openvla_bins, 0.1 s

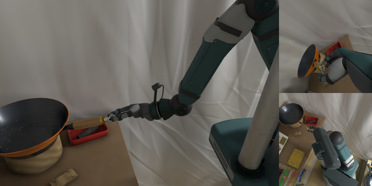R -91 87 743, -90 30 -31, -33 -1 94, 34, tips 15 22 124, 23 72 125, 6 72 125. Base. Camera 1468, 1 -85 -52

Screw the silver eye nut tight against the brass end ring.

128 127 128 167 119 118 91 128 128 128 128 128 128 128 128 128 128 128 128
